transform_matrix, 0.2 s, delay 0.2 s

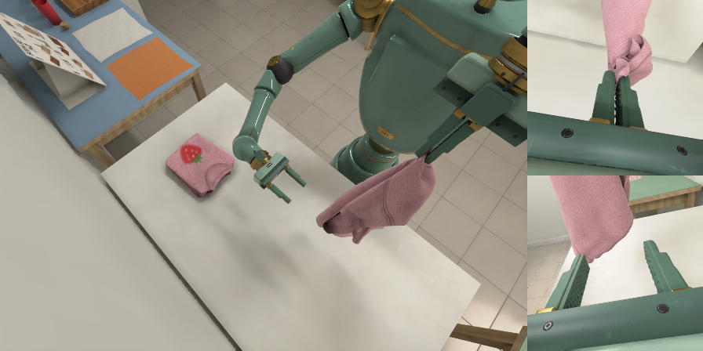R 535 -73 231, -4 99 -13, 100 4 1, 61. L 487 101 618, 40 -6 -91, 6 100 -4, 4. Base. Camera 786 67 948, -28 -31 -91, -71 71 -2
right matrix: -0.017 0.999 -0.038 0.535 0.128 0.040 0.991 -0.073 0.992 0.012 -0.129 0.231; gripper: 0.061
left matrix: -0.913 0.059 0.404 0.487 0.038 0.998 -0.058 0.101 -0.407 -0.038 -0.913 0.618; gripper: 0.004
base: 0.000 0.000 0.000

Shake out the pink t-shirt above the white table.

right matrix: 0.017 1.000 0.005 0.542 0.094 -0.007 0.996 -0.070 0.995 -0.017 -0.094 0.226; gripper: 0.064
left matrix: -0.897 0.100 0.430 0.487 0.085 0.995 -0.054 0.101 -0.433 -0.012 -0.901 0.617; gripper: 0.001
